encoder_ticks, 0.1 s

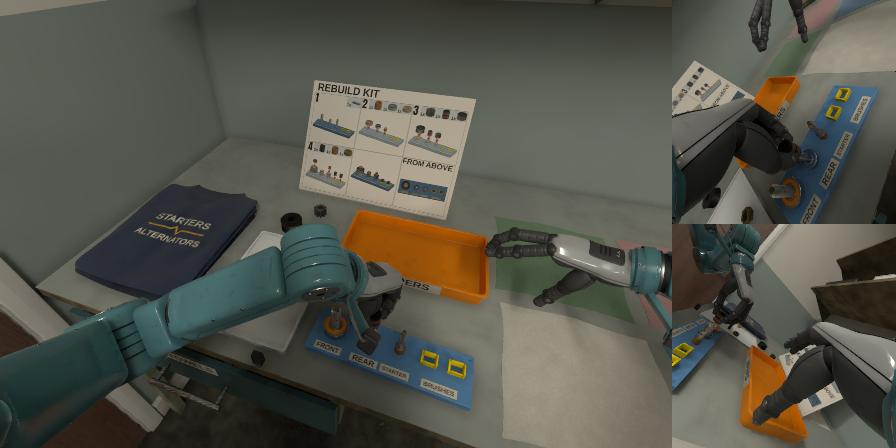R joints 109 34 -143 72 -143 -51 -127, 574 -132 139, 12 56 -82, 18 80 57, 96, tips 15 -12 123, 21 106 124, 4 106 125. L joints 45 27 -49 124 28 -91 36, 450 70 92, 0 0 -100, -90 44 0, 18, tips 15 -30 124, 21 -62 126, 4 -63 125. Torso joints 281. Base. Head 20 41. Camera 157 29 544, 71 26 -66, 34 -94 0
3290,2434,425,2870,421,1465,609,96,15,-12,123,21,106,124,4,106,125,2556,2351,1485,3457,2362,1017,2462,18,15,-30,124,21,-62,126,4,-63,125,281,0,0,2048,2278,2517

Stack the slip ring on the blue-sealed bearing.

3290,2434,425,2870,421,1465,609,96,15,-12,123,21,106,124,4,106,125,2552,2352,1484,3455,2358,1022,2461,3,17,-43,121,20,-53,123,4,-59,124,281,0,0,2048,2278,2517
